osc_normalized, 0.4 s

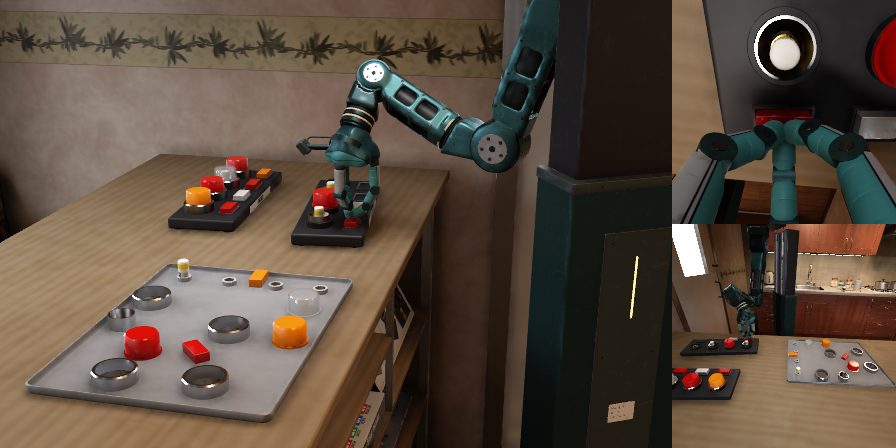R 280 304 898, 0 -1 -100, 61 -79 1, 0, tips 0 -7 154, 6 4 154, -8 4 153. Base. Camera -1273 780 1405, 91 -26 -31, -28 -96 -1

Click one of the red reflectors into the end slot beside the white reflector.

[0.004, 0.014, 0.000, 0.000, 0.000, 0.000, 0.73, 0.000, 0.133, -0.102, -0.161, -0.096, -0.160, 0.161, -0.097, -0.146, 0.000, 0.000, 0.000]
